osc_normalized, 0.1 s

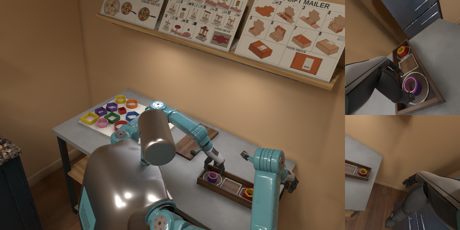R 436 -363 389, 0 0 -100, 100 0 0, 96, tips 15 -12 123, 21 106 124, 4 106 125. L 526 51 69, 0 0 -100, -70 71 0, 39, tips 15 -9 124, 15 -82 125, 6 -44 65. Base. Camera -190 -759 1110, 40 72 -56, 89 -45 6

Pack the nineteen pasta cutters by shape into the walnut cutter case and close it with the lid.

[0.000, 0.000, 0.000, 0.000, 0.000, 0.000, -1.00, 0.000, 0.000, 0.000, 0.000, 0.000, 0.000, 0.000, 0.000, 0.000, -0.026, 0.118, 0.051, 0.000, 0.000, -0.007, -0.07, 0.000, 0.000, 0.000, 0.000, 0.000, 0.000, 0.000, 0.002, 0.010, 0.000, 0.000, 0.000]
